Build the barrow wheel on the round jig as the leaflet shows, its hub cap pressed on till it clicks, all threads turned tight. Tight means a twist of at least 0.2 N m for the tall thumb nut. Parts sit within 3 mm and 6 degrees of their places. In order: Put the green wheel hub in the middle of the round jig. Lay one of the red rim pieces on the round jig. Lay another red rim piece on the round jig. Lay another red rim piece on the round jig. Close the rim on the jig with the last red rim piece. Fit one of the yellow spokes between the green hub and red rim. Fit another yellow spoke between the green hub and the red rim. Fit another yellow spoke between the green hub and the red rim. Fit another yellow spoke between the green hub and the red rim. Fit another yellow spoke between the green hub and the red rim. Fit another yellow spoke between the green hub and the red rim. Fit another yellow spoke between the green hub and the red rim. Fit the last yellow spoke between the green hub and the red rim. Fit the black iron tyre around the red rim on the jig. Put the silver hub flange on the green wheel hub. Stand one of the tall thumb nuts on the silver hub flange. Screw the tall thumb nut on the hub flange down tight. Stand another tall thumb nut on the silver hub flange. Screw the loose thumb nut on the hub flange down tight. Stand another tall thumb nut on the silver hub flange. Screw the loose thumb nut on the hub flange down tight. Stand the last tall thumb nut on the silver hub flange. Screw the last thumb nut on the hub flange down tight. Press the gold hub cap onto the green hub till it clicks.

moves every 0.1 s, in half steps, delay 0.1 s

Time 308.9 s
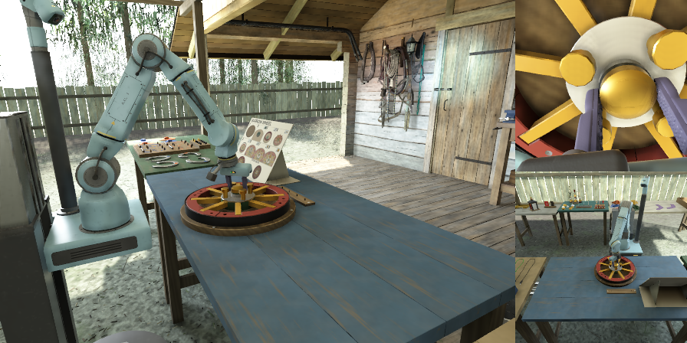C515 R474588510507598520594500467045e420475501

R501506502500500500500
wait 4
R503504501
hold
R502506499
R499506498
R500506500
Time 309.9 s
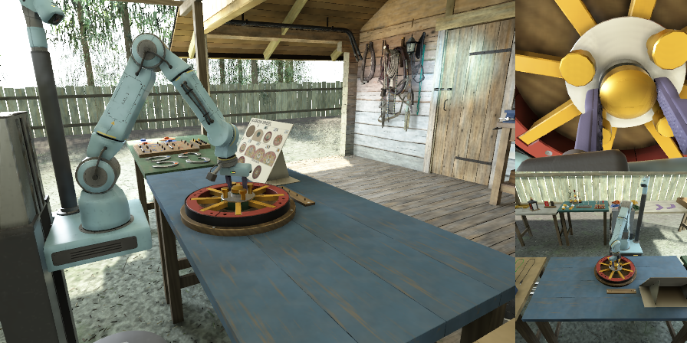C515 R474588510508598520594499467045e420475501

R498506501
hold
R496504501
R497506503
R500506504
R501506504
hold
R502506506
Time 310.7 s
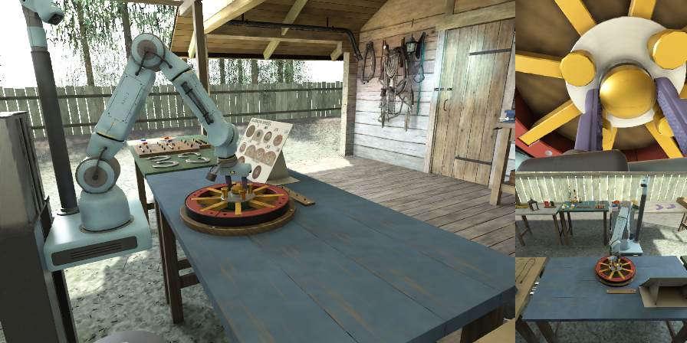C515 R474588510508598519594499466045e419475501

R504506505
R506506504
R507506502
hold
R505504502
R503506501500502500500
R500506500500504500500
R497506499500506500500
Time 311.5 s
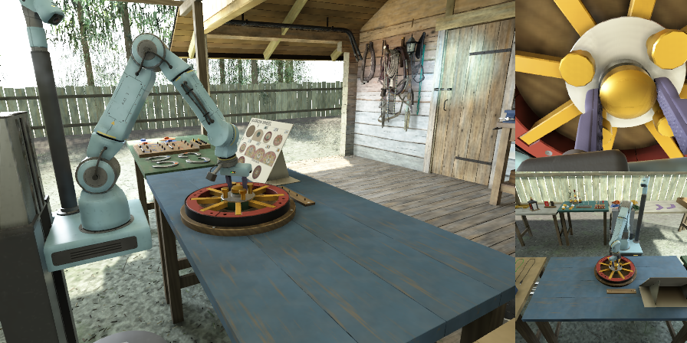C515 R475588510508598520594500465045e419475501

R495504498
R495506498
hold
R497506499
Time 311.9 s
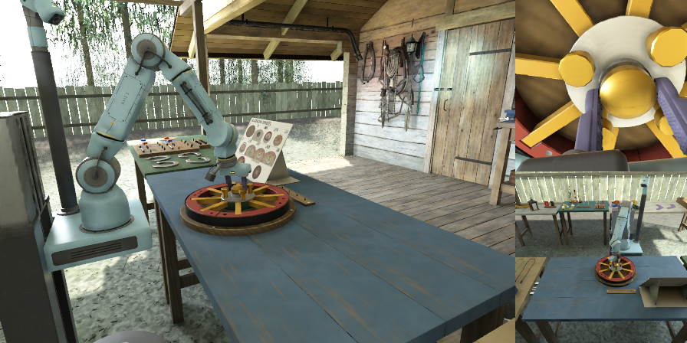C515 R474588510509598520593499463045e419474501

R497506497
R494506496
hold
R493506494
R491506493
R490506495
R493506498
